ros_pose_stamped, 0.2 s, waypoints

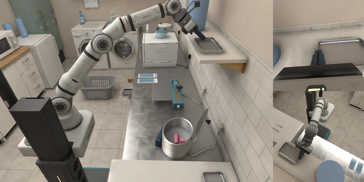R 248 -762 600, -1 -75 -67, -100 1 0, 2. Camera -679 -495 918, 81 8 -58, 6 -100 -6
pose: {position: {x: 0.2482, y: -0.7620, z: 0.5998}, orientation: {x: 0.643, y: -0.648, z: 0.287, w: 0.291}}
gripper: {position: 0.0019}

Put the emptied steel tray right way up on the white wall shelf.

pose: {position: {x: 0.2486, y: -0.7630, z: 0.5928}, orientation: {x: 0.644, y: -0.648, z: 0.285, w: 0.291}}
gripper: {position: 0.0004}
